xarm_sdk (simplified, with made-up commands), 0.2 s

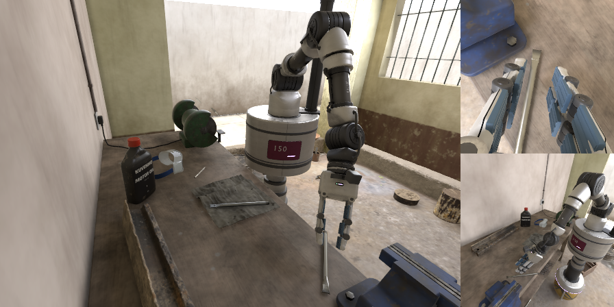R 684 33 973, 58 -18 -79, -29 -96 0, 34. Camera 1143 -194 1392, -91 -4 -41, -5 100 2
arm.set_servo_cartesian([683.6, 33.1, 972.8, 179.7, -37.8, -16.8])
arm.set_gripper_position(241)

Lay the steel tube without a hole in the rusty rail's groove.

arm.set_servo_cartesian([687.5, 38.4, 970.8, 180.0, -37.9, -16.9])
